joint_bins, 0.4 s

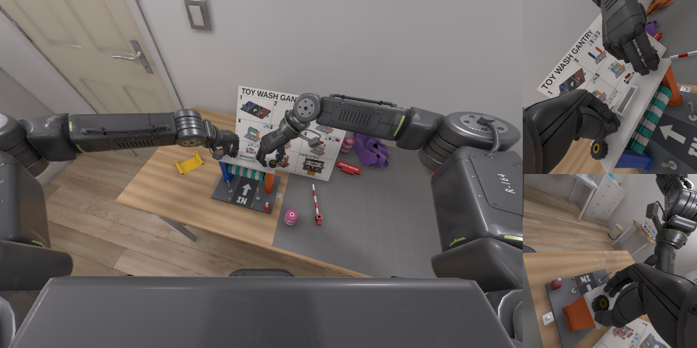R joints 83 34 -94 94 113 -57 -53, 466 -28 175, 0 0 -100, -24 97 0, 31, tips 12 15 105, 19 59 105, 5 58 106, -9 36 47, -18 35 43. L joints 91 48 -107 114 59 -44 42, 502 100 168, 1 0 -100, -78 62 -1, 0, tips 12 -38 103, 20 -40 104, 5 -42 105, -8 -36 47, -18 -35 43. Torso joints 746. Base. Head 0 56. Camera 119 0 624, 55 0 -83, 1 -100 0

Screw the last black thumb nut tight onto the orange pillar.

128 129 128 131 127 129 130 51 128 130 127 128 128 128 128 128 128 128 128 128 128 128 128 128 128 128 128 128 128 128 0 128 128 128 128 128 128 128 128 128 128 128 128 128 128 128 128 128 128 128 128 128
